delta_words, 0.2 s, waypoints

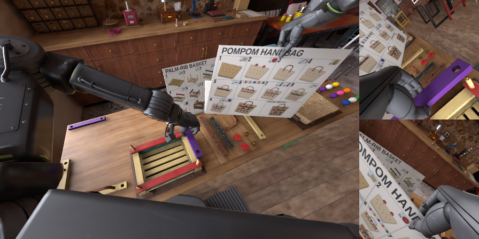R 338 191 421, 1 99 -10, -14 10 99, 0, tips 12 31 104, 16 42 105, 4 39 103, -10 40 101, -22 39 91. L 37 412 238, -1 100 0, -94 -1 -33, 22, tips 12 -22 104, 18 -56 105, 3 -56 105, -11 -56 102, -23 -53 92. Base. Camera 602, 0 80 60, 100 0 0

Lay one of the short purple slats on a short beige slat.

R up 1 tipaway 0t501525488i501487495m501489492r500500500l500500500 L right 11 down 17 near 9 cw 1 close 14t500488497i500507498m500503499r500502500 B500500500
